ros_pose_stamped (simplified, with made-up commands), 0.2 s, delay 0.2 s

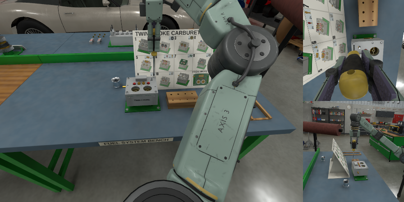R 751 124 1126, 0 0 -100, -97 -23 0, 30. Base. Head 13 45. Camera 236 18 1334, 69 15 -70, 22 -98 0
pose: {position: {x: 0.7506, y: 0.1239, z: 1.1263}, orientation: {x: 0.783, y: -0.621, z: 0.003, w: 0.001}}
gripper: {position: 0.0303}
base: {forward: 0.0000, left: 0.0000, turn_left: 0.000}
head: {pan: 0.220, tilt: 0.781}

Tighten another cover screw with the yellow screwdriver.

pose: {position: {x: 0.7490, y: 0.1234, z: 1.1258}, orientation: {x: 0.978, y: -0.210, z: 0.000, w: -0.002}}
gripper: {position: 0.0224}
